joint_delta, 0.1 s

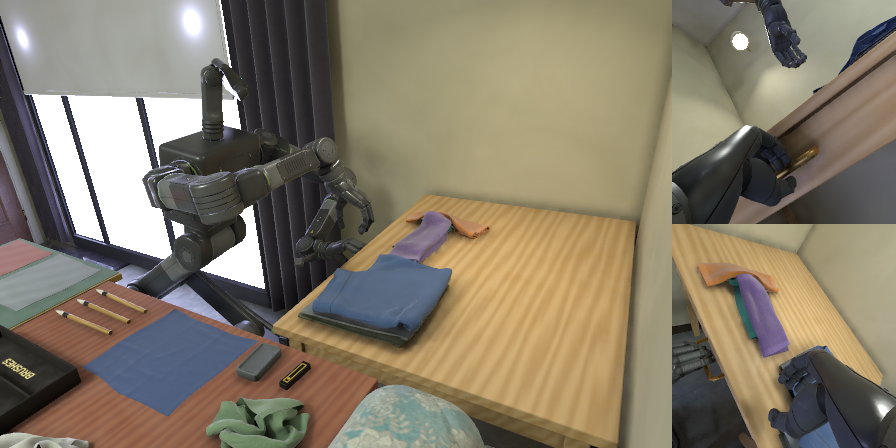R joints 109 27 -88 101 -102 78 -127, 519 -28 907, -16 -7 -98, 91 38 -17, 37, tips 15 21 124, 21 73 125, 4 72 126, -12 73 122, -27 76 109. L joints 62 38 -117 110 -60 -94 119, 477 121 702, 87 -7 -48, -48 4 -88, 15, tips 15 -32 124, 21 -64 125, 4 -61 125, -12 -60 122, -27 -61 110. Torso joints 172. Base. Camera 1026 -1063 1413, -43 81 -40, 89 45 -7

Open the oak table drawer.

R500500500500500500500501t500500500i500500500m500500500r500501500l500500500 L500500500500500500500493t500496500i500502500m500504500r500505500l500506500 B500500500
